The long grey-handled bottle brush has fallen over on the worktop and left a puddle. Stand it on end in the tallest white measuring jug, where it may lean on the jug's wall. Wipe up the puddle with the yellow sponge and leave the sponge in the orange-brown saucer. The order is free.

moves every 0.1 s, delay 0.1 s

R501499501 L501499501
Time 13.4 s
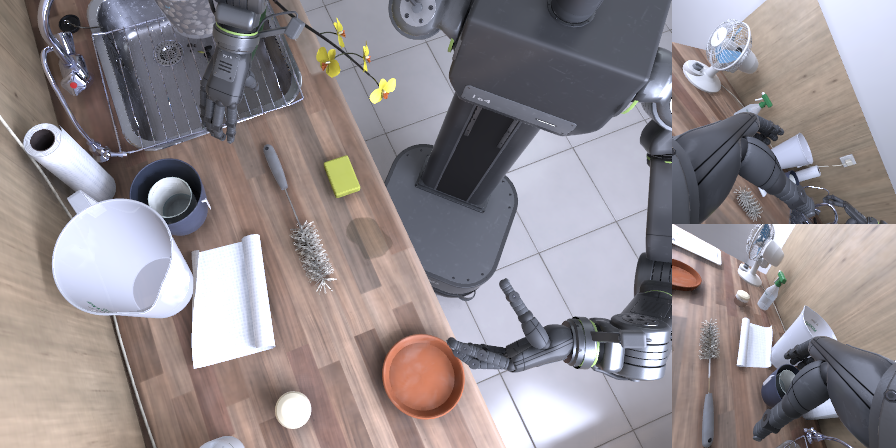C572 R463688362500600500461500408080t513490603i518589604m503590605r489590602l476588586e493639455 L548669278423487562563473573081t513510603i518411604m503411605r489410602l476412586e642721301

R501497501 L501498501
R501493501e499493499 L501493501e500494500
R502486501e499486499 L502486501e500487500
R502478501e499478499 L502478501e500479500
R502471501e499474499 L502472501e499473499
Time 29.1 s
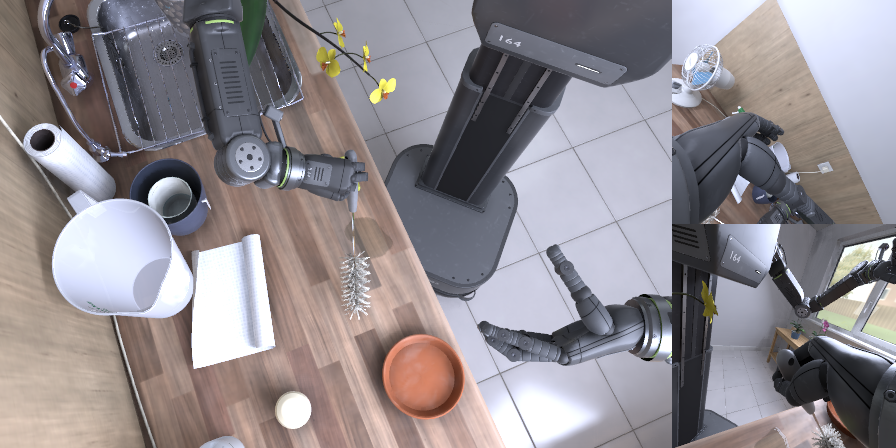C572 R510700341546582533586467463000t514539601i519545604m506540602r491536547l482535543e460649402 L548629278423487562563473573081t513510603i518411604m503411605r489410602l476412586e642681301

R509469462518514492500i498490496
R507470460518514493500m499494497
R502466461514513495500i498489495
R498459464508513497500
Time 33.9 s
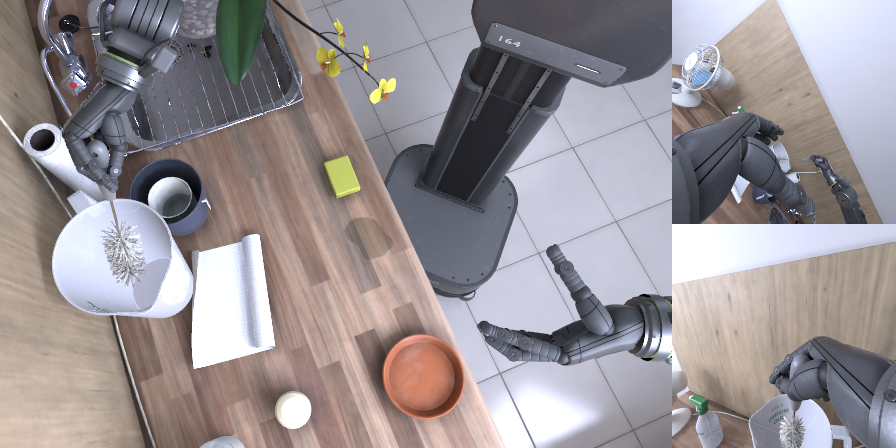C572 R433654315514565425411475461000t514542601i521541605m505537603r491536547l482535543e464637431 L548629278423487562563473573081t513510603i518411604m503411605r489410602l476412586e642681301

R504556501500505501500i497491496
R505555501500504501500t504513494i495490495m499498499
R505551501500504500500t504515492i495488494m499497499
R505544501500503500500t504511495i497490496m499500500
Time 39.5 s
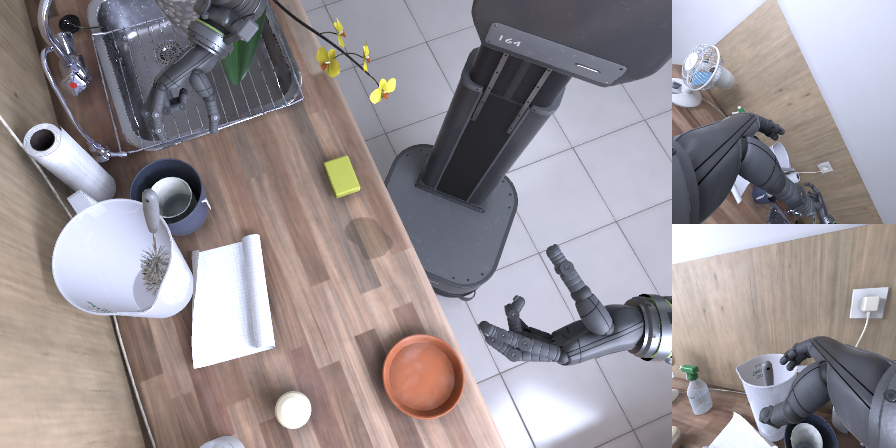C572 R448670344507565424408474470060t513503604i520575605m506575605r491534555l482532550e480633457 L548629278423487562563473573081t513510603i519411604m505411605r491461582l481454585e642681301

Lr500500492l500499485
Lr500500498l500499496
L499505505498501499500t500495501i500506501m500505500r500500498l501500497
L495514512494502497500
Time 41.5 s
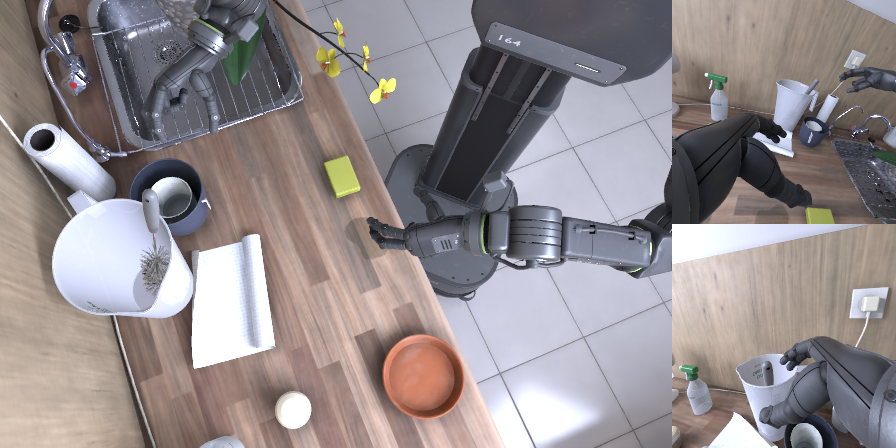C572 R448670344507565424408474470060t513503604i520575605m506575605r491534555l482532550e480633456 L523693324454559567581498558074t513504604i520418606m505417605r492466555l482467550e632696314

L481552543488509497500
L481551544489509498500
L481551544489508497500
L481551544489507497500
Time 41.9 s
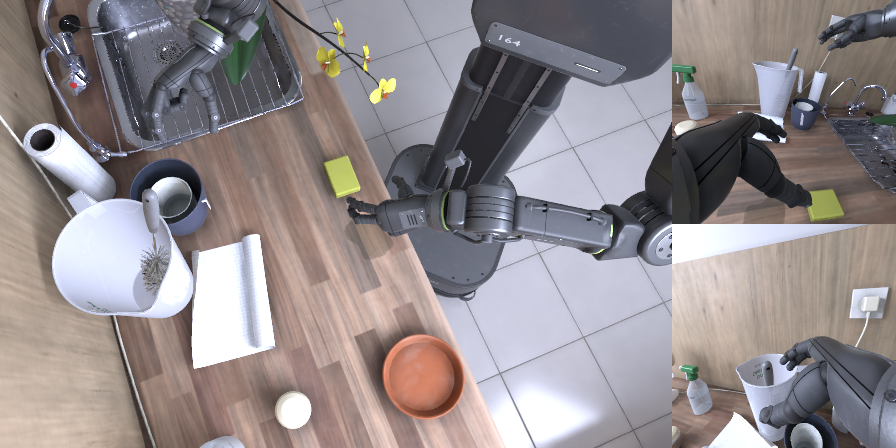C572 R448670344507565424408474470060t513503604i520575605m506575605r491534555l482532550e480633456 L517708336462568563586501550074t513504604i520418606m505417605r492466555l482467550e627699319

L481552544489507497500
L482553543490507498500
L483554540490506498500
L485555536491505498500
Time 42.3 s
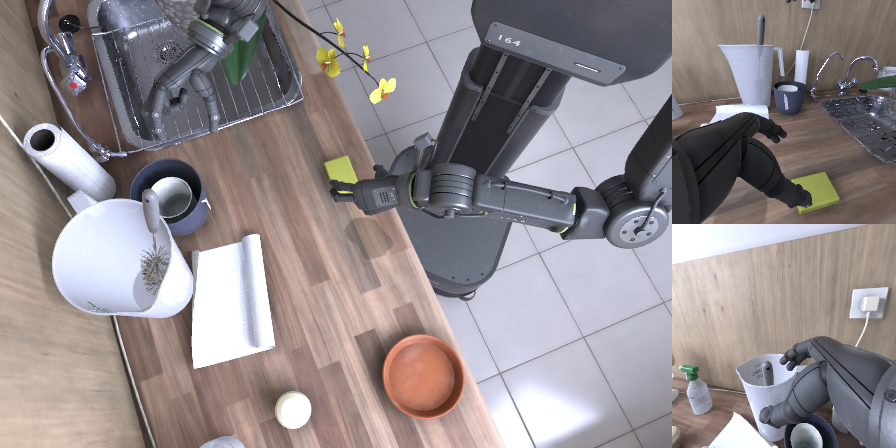C572 R448670344507565424408474470060t513503604i520575605m506575605r491534555l482532550e480633456 L510726350470576558591504542074t513504604i520418606m505417605r492466555l482467550e619703327

L489549528492504498500
L494539518494503498500
L498525509
L500513503
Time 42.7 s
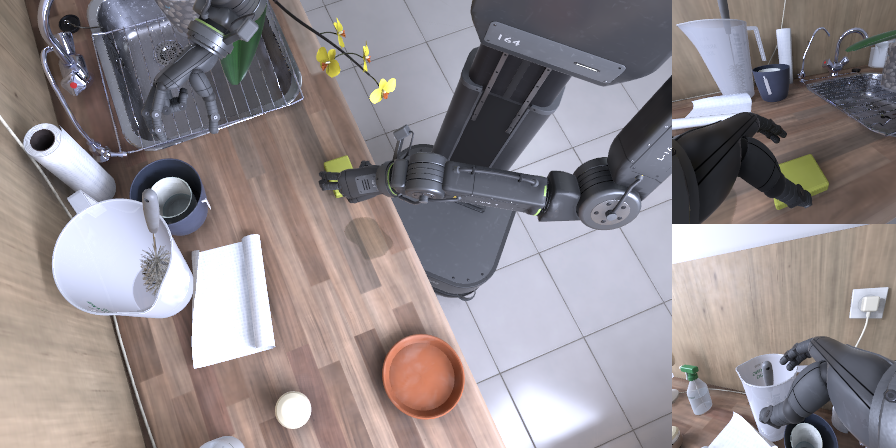C572 R448670344507565424408474470060t513503604i520575605m506575605r491534555l482532550e480633456 L505743360475581552593505537074t513504604i520418606m505417605r492466555l482467550e613705335

hold
hold
hold
hold
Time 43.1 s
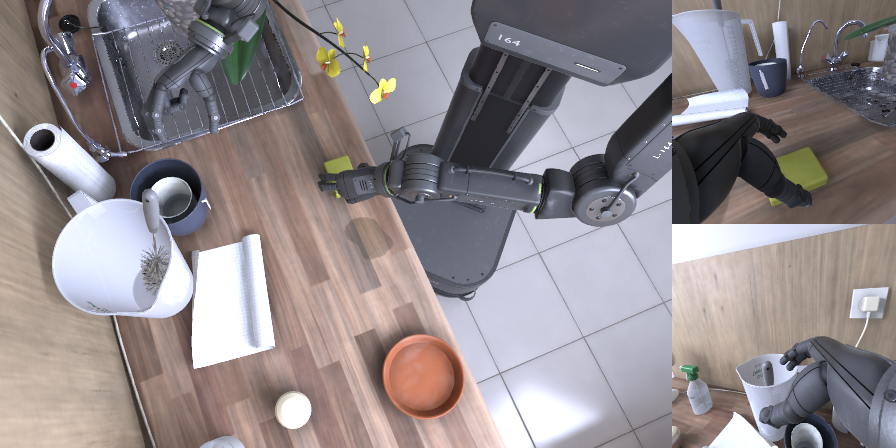C572 R448670344507565424408474470060t513503604i520575605m506575605r491534555l482532550e480633456 L505746360476582551593505536074t513504604i520418606m505417605r492466555l482467550e612705336

hold
hold
L502499501
L503499501
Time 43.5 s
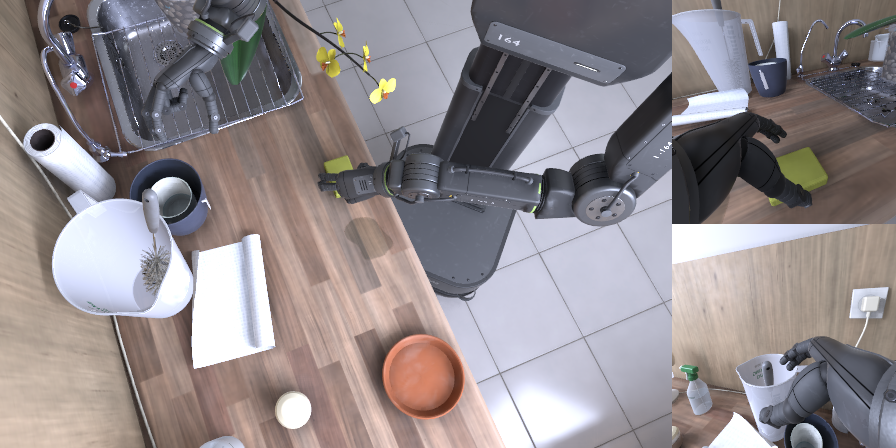C572 R448670344507565424408474470060t513503604i520575605m506575605r491534555l482532550e480633456 L505746361476582551593505536074t513504604i520418606m505417605r492466555l482467550e612706336

hold
hold
hold
hold
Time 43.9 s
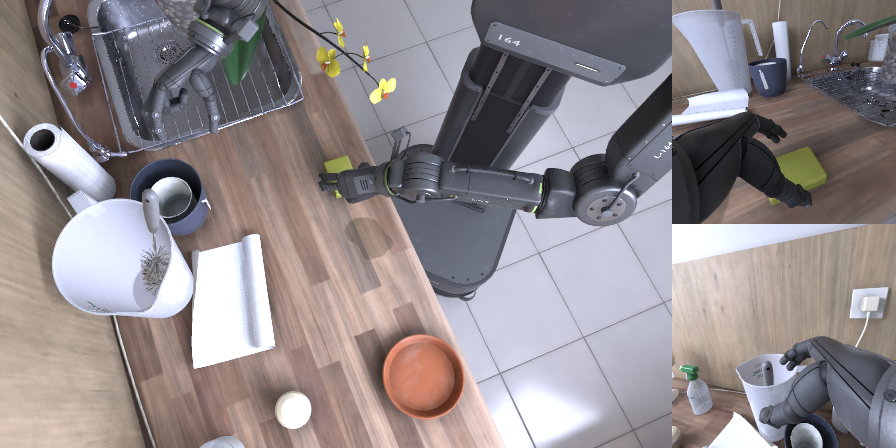C572 R448670344507565424408474470060t513503604i520575605m506575605r491534555l482532550e480633456 L505746361476582551593505536074t513504604i520418606m505417605r492466555l482467550e612706336

L500501501500502500500
L500503502e495496494
L499504502500503501500e493494491
L500505502500503501500e493493490
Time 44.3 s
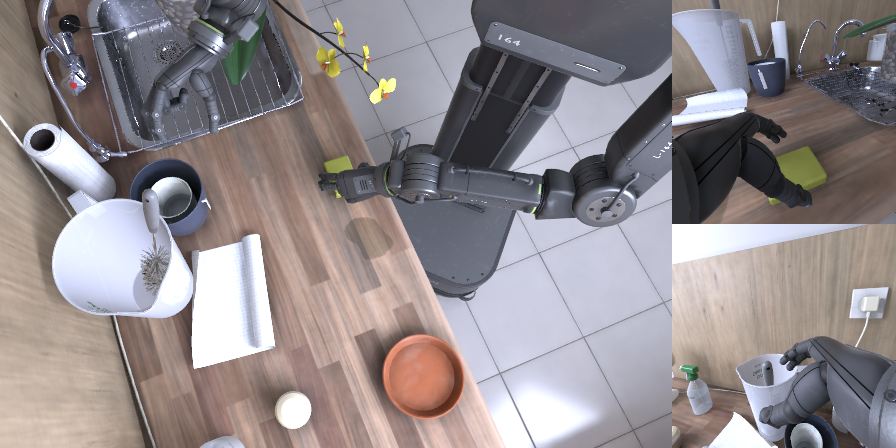C572 R448670344507565424408474470060t513503604i520575605m506575605r491534555l482532550e480633456 L505746361476582552594505535074t513504604i520418606m505417605r492466555l482467550e612705335

L500505502500503500500e492493490
L500506502500503500500e492493491
L500506502e493494492
L500506502e494494493
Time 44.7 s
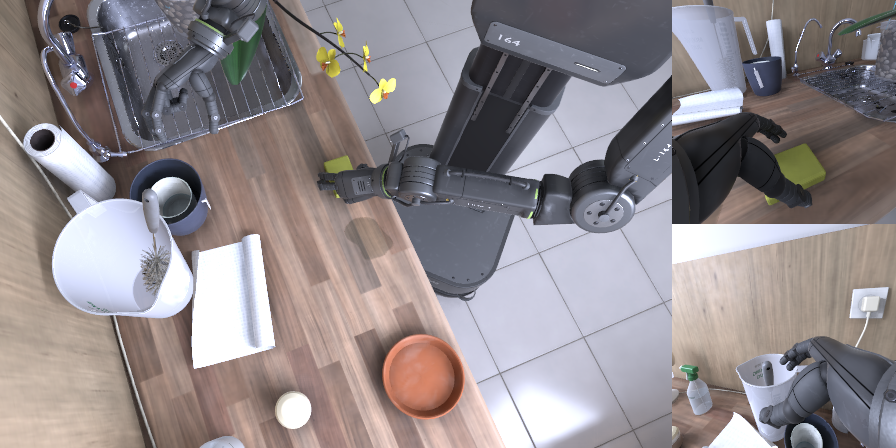C572 R448670344507565424408474470060t513503604i520575605m506575605r491534555l482532550e480633456 L505748361478582552595505532074t513504604i520418606m505417605r492466555l482467550e610703332

L501506501500501500500e494495494
L501506501e495495495
L502506500e496497497
L502506500e497498499
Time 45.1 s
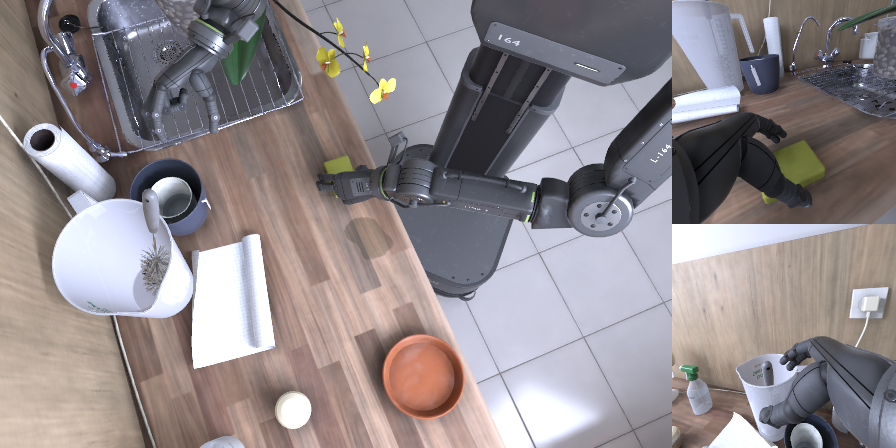C572 R448670344507565424408474470060t513503604i520575605m506575605r491534555l482532550e480633456 L504751362479582553595505531074t513504604i520418606m505417605r492466555l482467550e608701330

L501506500
L501506501
L501506501
L502506501
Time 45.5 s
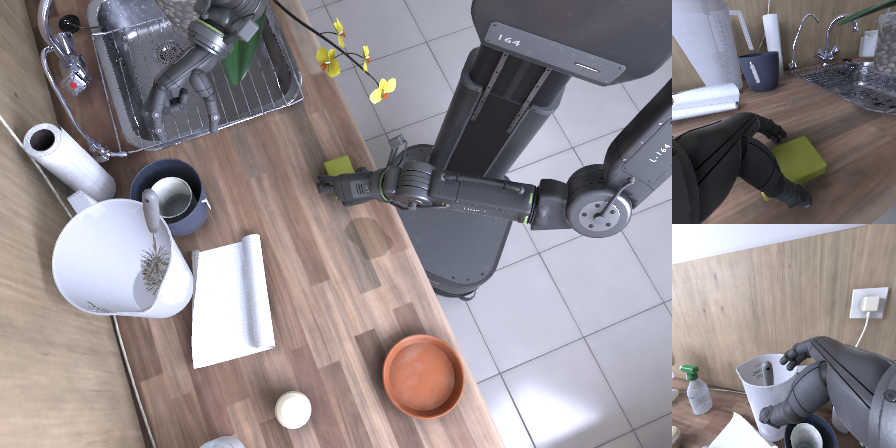C572 R448670344507565424408474470060t513503604i520575605m506575605r491534555l482532550e480633456 L504753362479582553595505531074t513504604i520418606m505417605r492466555l482467550e607701330

L502506500
L501499500
hold
L501499501
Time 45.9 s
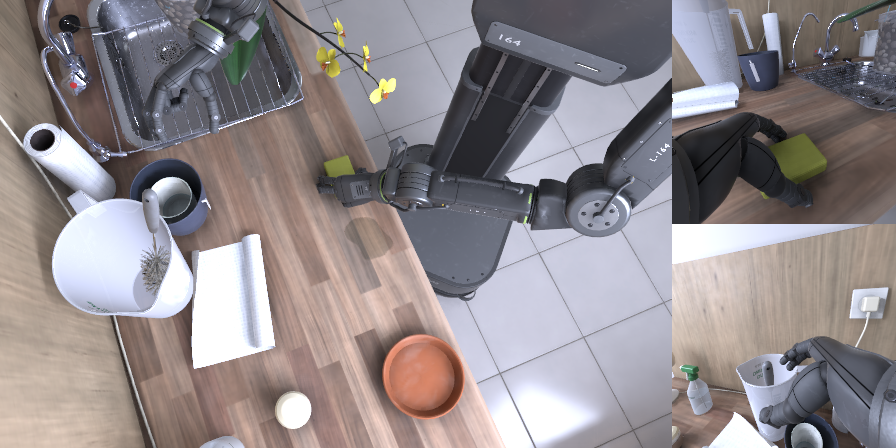C572 R448670344507565424408474470060t513503604i520575605m506575605r491534555l482532550e480633456 L505754362478582553595505530074t514504604i520418606m506417605r492466555l482467550e607701330

hold
hold
hold
L502498501t500497500i500501500m499502500
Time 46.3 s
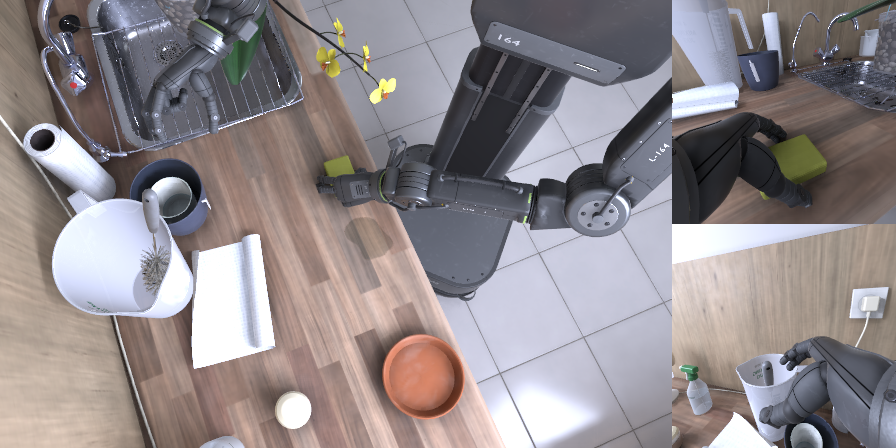C572 R448670344507565424408474470060t513503604i520575605m506575605r491534555l482532550e480633456 L504754362479582553595505531074t513504604i520418606m506417605r492466555l482467550e607701330

L503497501t500492500i500507500m500508500
Lt500488500i500511500m500512500
Lt499488500i500511500m500512500
Lt500496500i500501500m500502500
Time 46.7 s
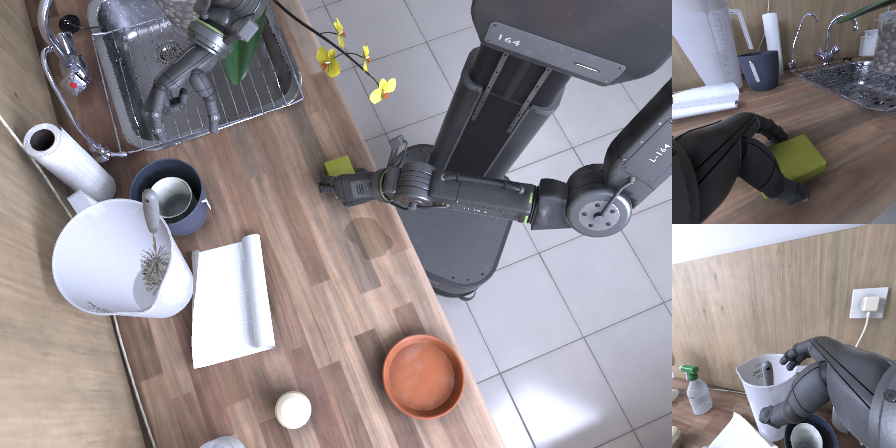C572 R448670344507565424408474470060t513503604i520575605m506575605r491534555l482532550e480633456 L505753362479582553595505531060t513497605i520424606m505424605r492466555l482467550e608701330

Lt501483499i500507500m500508499r500500498l500500498
Lt500497500i500504500m500503500r500499500l500500499
Lt500487499i500507500m500508499r500500499
Lt502473493i499515498m500515497r500500498l500499498
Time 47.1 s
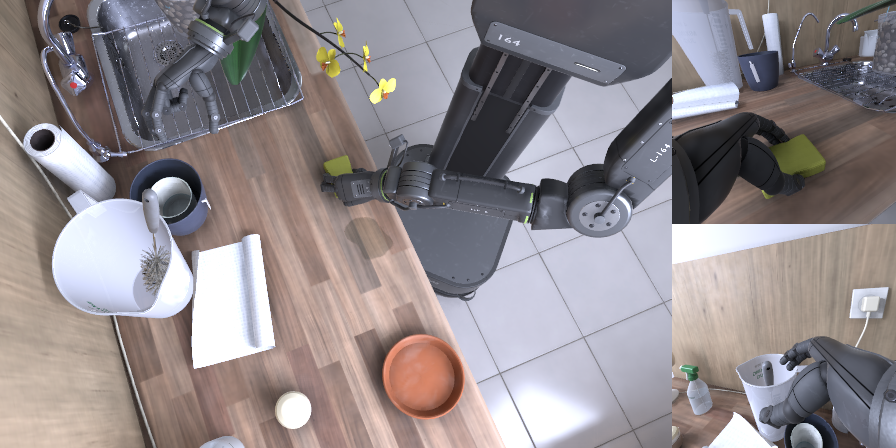C572 R448670344507565424408474470060t513503604i520575605m506575605r491534555l482532550e480633456 L505753362479582553595505531043t513486605i520431606m505431605r492466554l482467549e608701330

Lt502471492i499515497m500516496l501500498
Lt501481495i499512498m500512498r500500498
Lt500493498i500507499r500500498l501499498
Lt499499500i500504500m500505500r500500498l501500498
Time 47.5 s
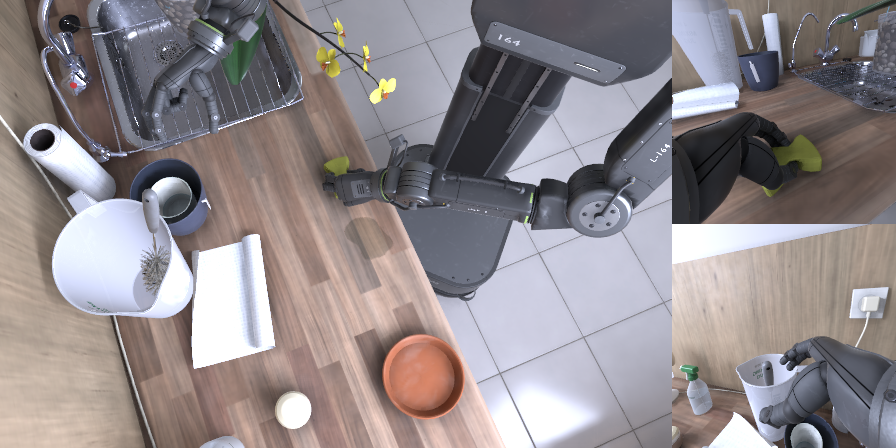C572 R448670344507565424408474470060t513503604i520575605m506575605r491534555l482532550e480633456 L505753362479582553595505531018t514471602i519440604m506441604r492466553l483467547e608701330

Lt499500501r500500498l500500498
Lt499500500i500502500m500503500r500500498l500500498
Lt500499500r500499498
Lt500498500r500499499l500499500
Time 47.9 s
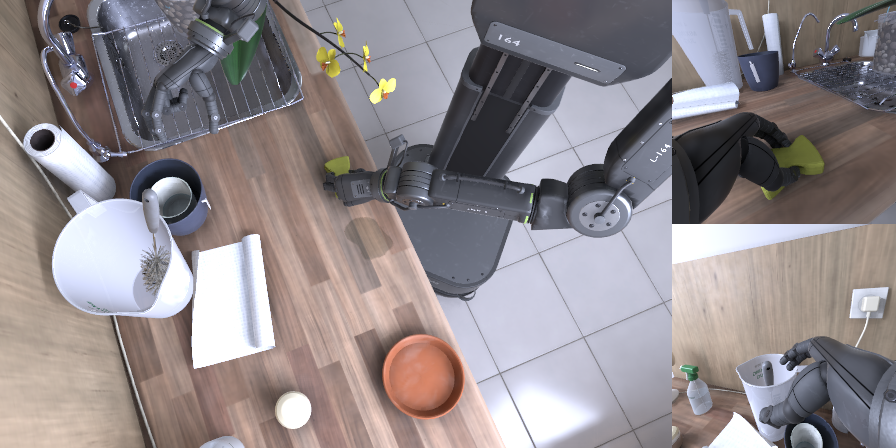C572 R448670344507565424408474470060t513503604i520575605m506575605r491534555l482532550e480633456 L505753362479582553595505531024t513478604i520441605m506441605r492466550l482467545e608701330

Lt500498500i500502500m499502500r500499501l500500501
L504494497500498500500i500501500r500500502l500500502
L508483491500496500500t500497500r500500503l500501502
L517478480499492500500l500500502
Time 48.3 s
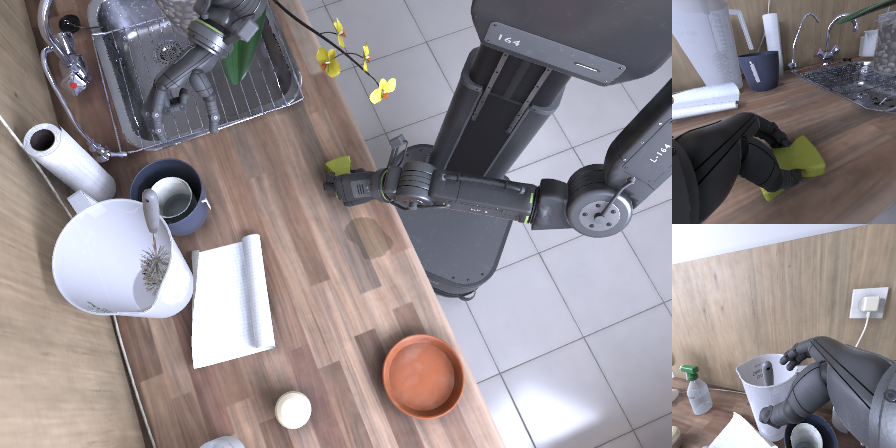C572 R448670344507565424408474470060t513503604i520575605m506575605r491534555l482532550e480633456 L505753362479582553595505531029t513481605i520440605m505440606r492465551l482466546e608701330

L528479466499486500500r500500502l500500502
L534490459499483500500t500496499
L535505458499483500500
L529516466499486500500r500501501
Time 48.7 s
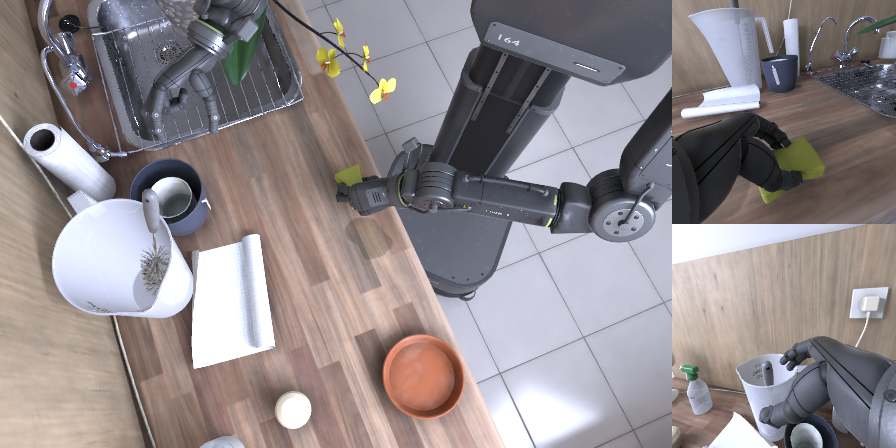C572 R448670344507565424408474470060t513503604i520575605m506575605r491534555l482532550e480633456 L512747353472583549590505543031t512483605i520439605m505440606r492466553l482467548e619704329

L520520477499490500500m500502499
L511517487l500500501
L505510494
hold
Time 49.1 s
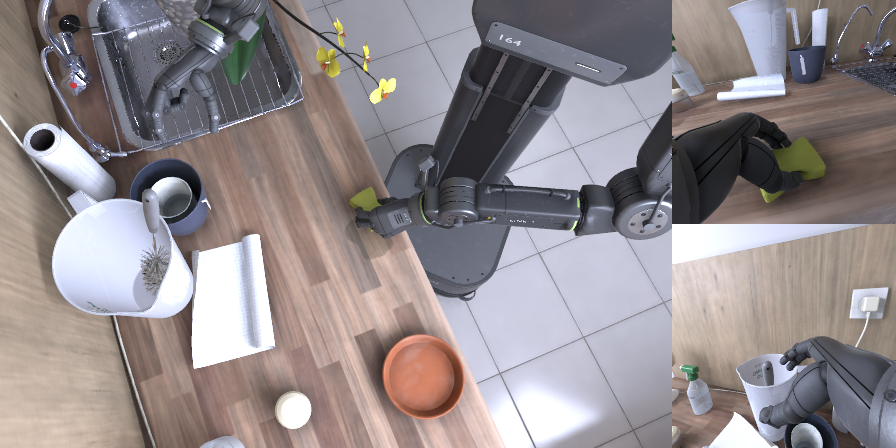C572 R448670344507565424408474470060t513503604i520575605m506575605r491534555l482532550e480633456 L519752343466583544584505554031t512483605i520439605m505440606r492466554l482467548e628706331

hold
hold
L502500500
hold
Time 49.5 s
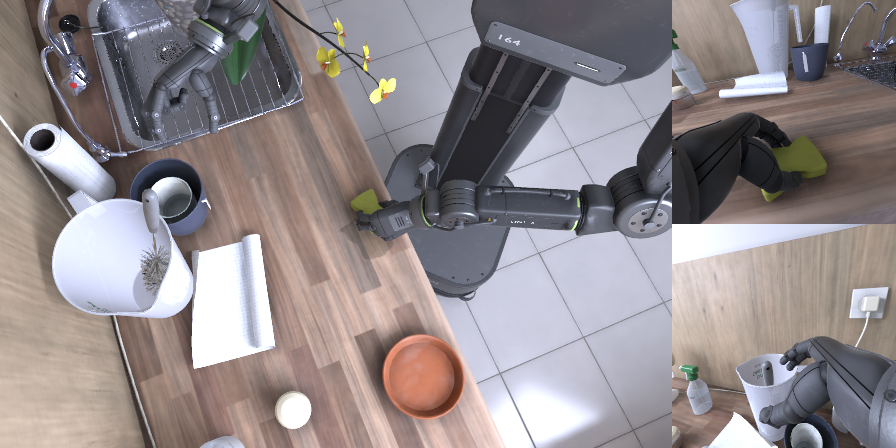C572 R448670344507565424408474470060t513503604i520575605m506575605r491534555l482532550e480633456 L519753343466583544584506554031t512483605i520439606m505440606r492466554l482467549e628706331

hold
L506500494
L510500486
L516500477
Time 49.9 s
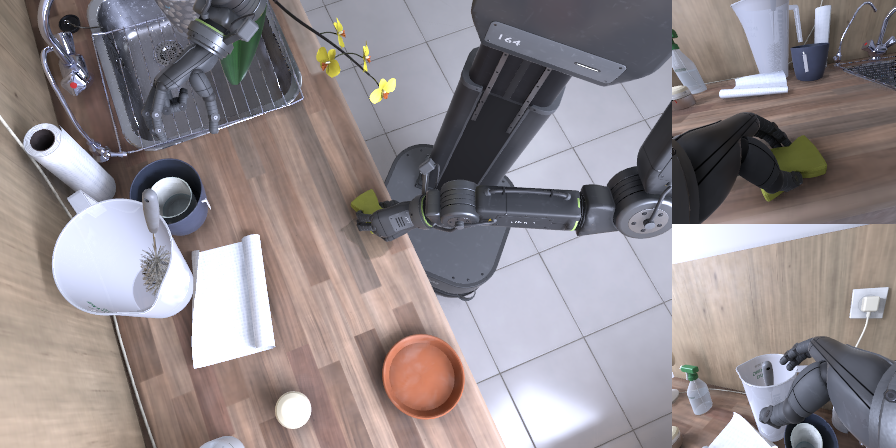C572 R448670344507565424408474470060t513503604i520575605m506575605r491534555l482532550e480633456 L520753342466583544584506554031t512483605i520439606m505440605r492466554l482467549e630706330

L520500470
L523500466e517485474
L522499465e516483473
L514499465e507483474
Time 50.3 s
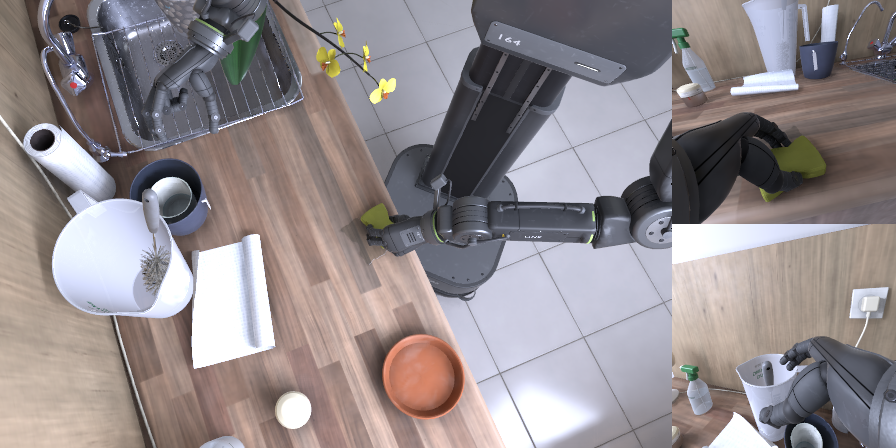C572 R448670344507565424408474470060t513503604i520575605m506575605r491534555l482532550e480633456 L525753334466583544584506554031t512483605i520439606m505440605r492466554l482467549e634703325

L503499468e497485477
L489499481e485491487
L479500497e477498498
L475500514
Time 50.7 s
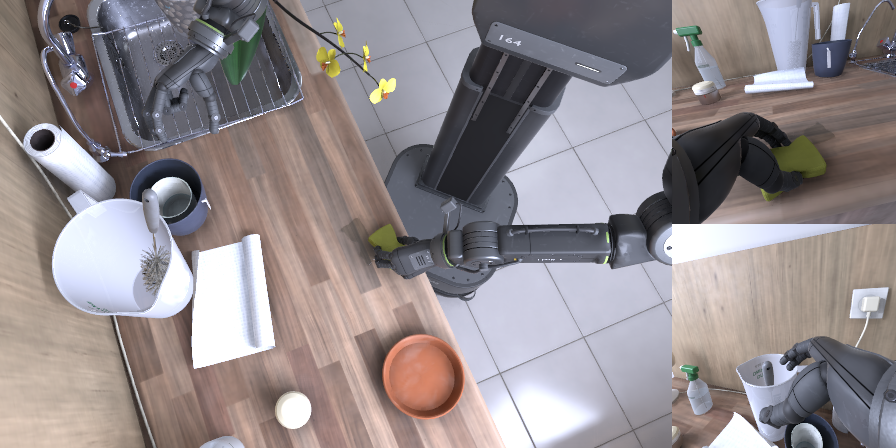C572 R448670344507565424408474470060t513503604i520575605m506575605r491534555l482532550e480633456 L528753324466583544584506554031t512484605i520439606m505440605r492466554l482467549e634698317

L476500526
L478499534
L478499535
L476499528
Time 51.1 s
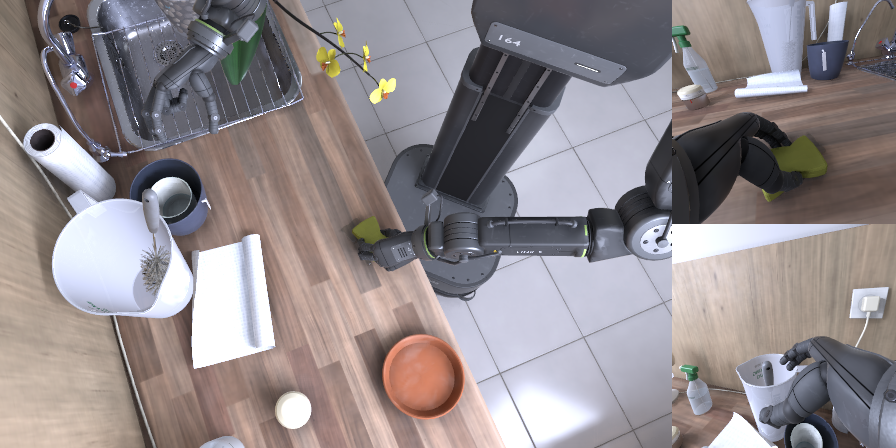C572 R448670344507565424408474470060t513503604i520575605m506575605r491534555l482532550e480633456 L519753330466583544584505554031t512484605i520439606m505440605r492466554l482467549e627701322

L474500517
L479500499
L488499482
L502499471
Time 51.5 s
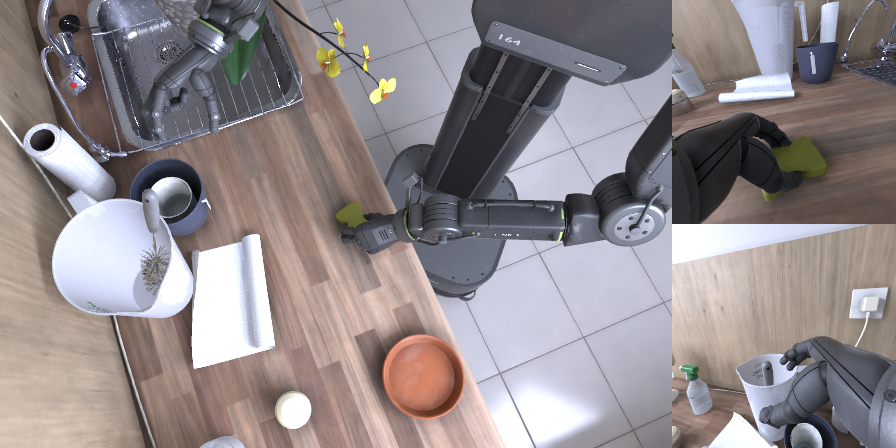C572 R448670344507565424408474470060t513503604i520575605m506575605r491534555l482532550e480633456 L511753336466583544584505554031t512484605i520439606m505440605r492466554l482467549e619703327

L513499466
L520500464
L522499466
L520500471e513486478
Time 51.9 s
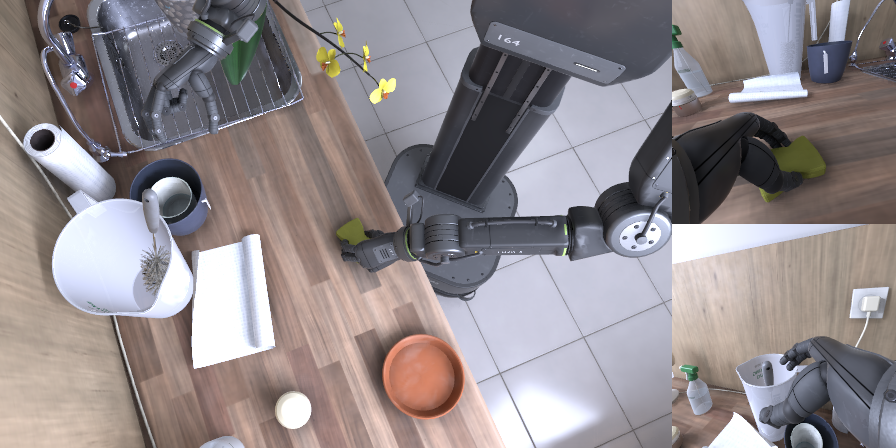C572 R448670344507565424408474470060t513503604i520575605m506575605r491534555l482532550e480633456 L513753326466583544584506554031t512484605i520439606m505440605r492466554l482467549e620699320

L516499476
L511500485
hold
hold
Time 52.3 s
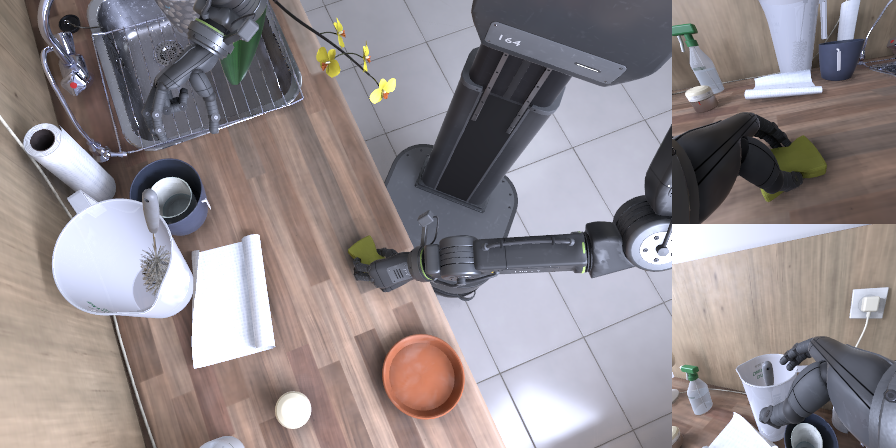C572 R448670344507565424408474470060t513503604i520575605m506575605r491534555l482532550e480633456 L518753317466583544584506555031t512484605i520439606m505440605r492466554l482467549e624695314

hold
hold
L502486498500499500500
L504473492500497500500
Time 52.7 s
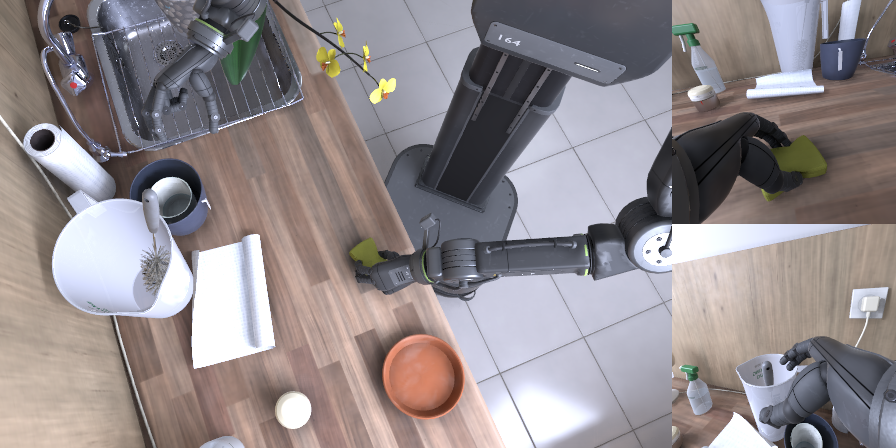C572 R448670344507565424408474470060t513503604i520575605m506575605r491534555l482532550e480633456 L519753317466583544584506554032t512484605i520439606m505440605r492466554l482467549e625695314

L509464478501494501500
L515465462501490503500
L521473448502487503500
L525482440502485503500
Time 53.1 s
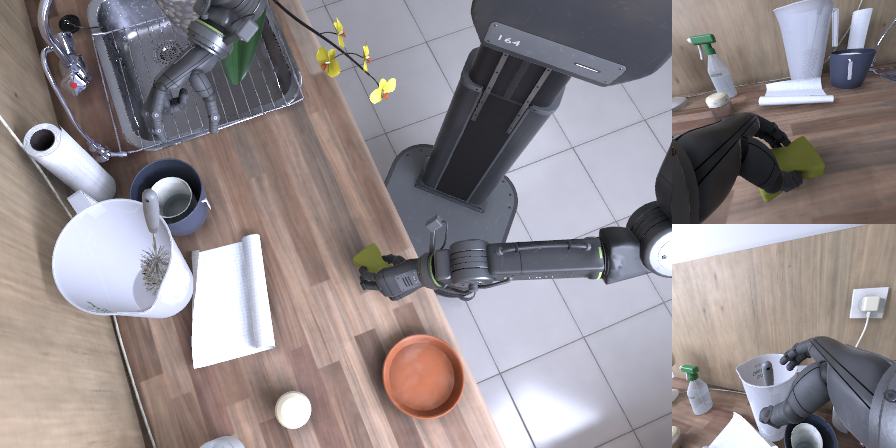C572 R448670344507565424408474470060t513503604i520575605m506575605r491534555l482532550e480633456 L521744311463583542580506559032t512484605i520439606m505440605r492466554l482467549e630693311

L528488437503484502500
L530490436502483500500
L531490437501482499500e519488490
L532492437501483499500e516488491
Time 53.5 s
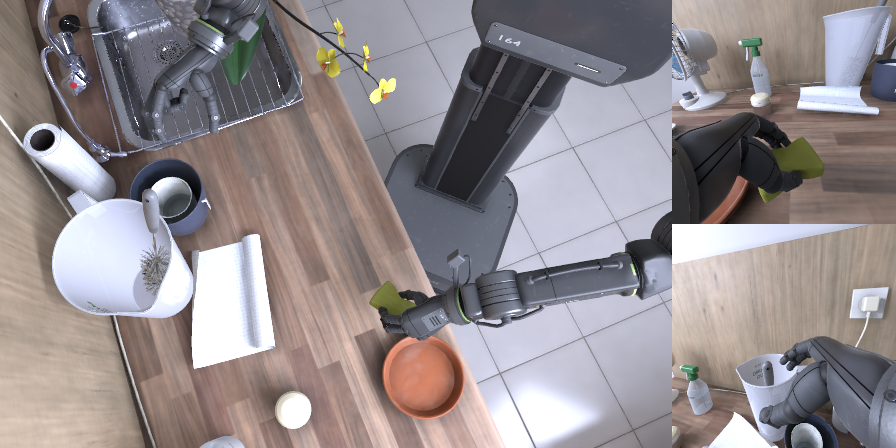C572 R448670344507565424408474470060t513503604i520575605m506575605r491534555l482532550e480633457 L530739288453581536567505574032t512484605i520439606m505440605r492466554l482467549e639689307

L531502439500483499500e510491494
L528513443499484499500
L522527456498487499500
L515535471498490500500
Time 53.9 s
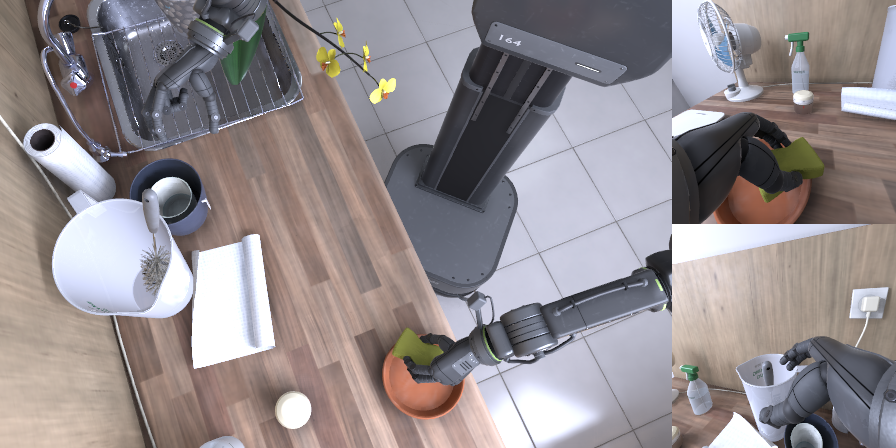C572 R448670344507565424408474470060t513503604i520575605m506575605r491534555l482532550e480632457 L539739270449581528554504584032t512484605i520439606m505440605r492466554l482467549e641687306

L509533485
L504524494499497500500
L502514499
hold
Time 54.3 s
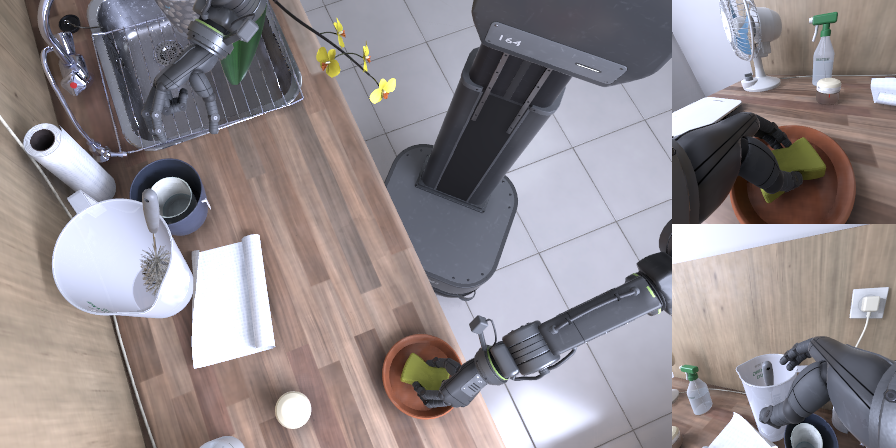C572 R448670344507565424408474470060t513503604i520575605m506575605r491534555l482532550e480632457 L543749263447582523546505588032t512484605i520439606m505440605r492466554l482467549e638689307

hold
hold
hold
hold
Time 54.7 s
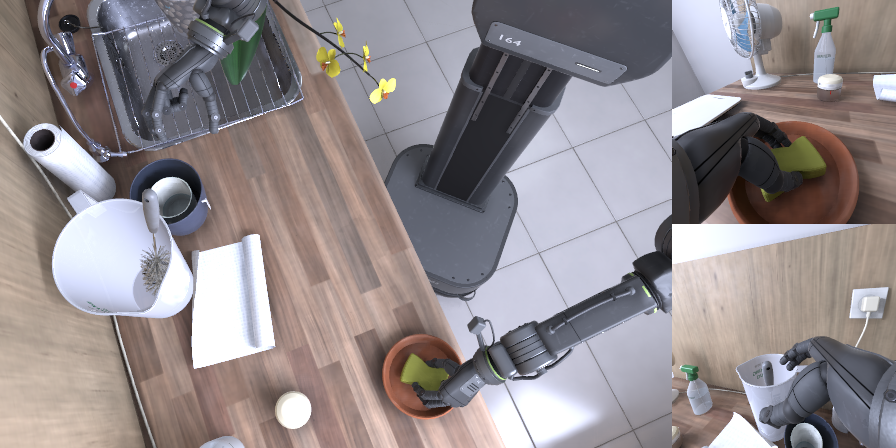C572 R448670344507565424408474470060t513503604i520575605m506575605r491534555l482532550e480632457 L542751263447582523546505589032t512484605i520439606m505440605r492466554l482467549e637689308

L502499501t500497500i500499500m500501500
Lt500505501i500492501m500493501r500500501
L503499501t500514500i500485500m500484500l501501501
Lt500516499i500484499m500483499
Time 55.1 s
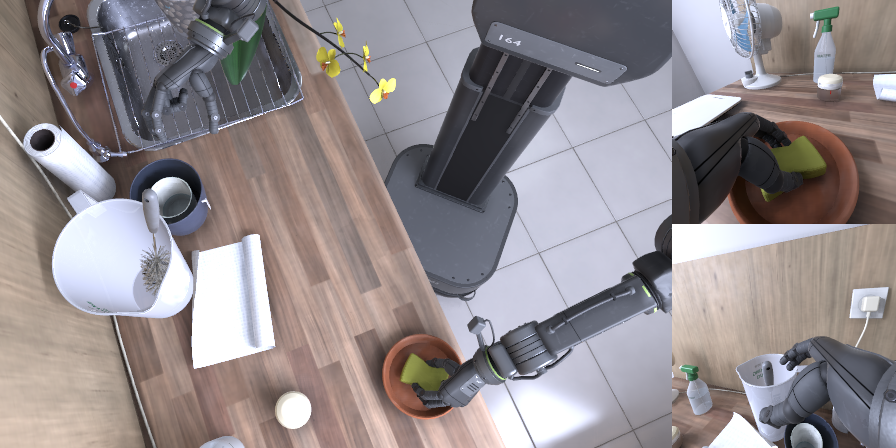C572 R448670344507565424408474470060t513503604i520575605m506575605r491534555l482532550e480632457 L543751263447582523546505589036t512485605i520436606m505437606r492467554l482467549e638689308

Lt500514499i500488499m500485499
Lt500507499i500494499m500494499
L502494501i500499500
L503486501t500499500m500501500
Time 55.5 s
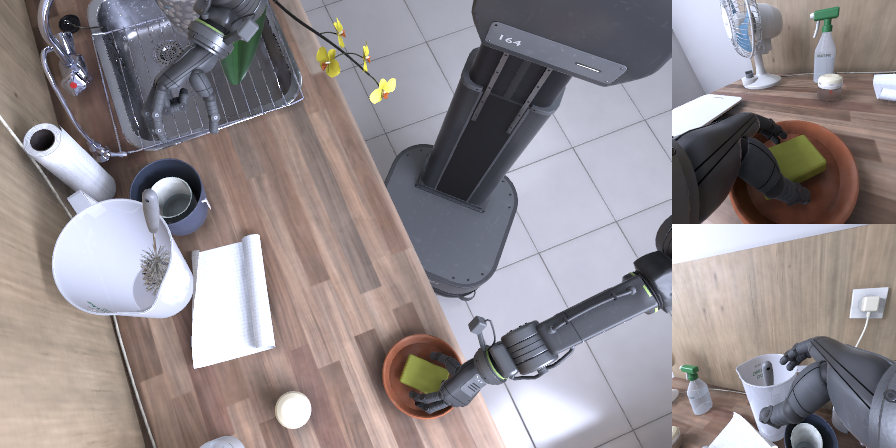C572 R448670344507565424408474470060t513503604i520575605m506575605r491534555l482532550e480632457 L543751263447582523546505589069t512502605i520420605m505419605r492467555l483467550e638689308

L506472502
L511460504501500501500
L522457509
L533459515501501502500
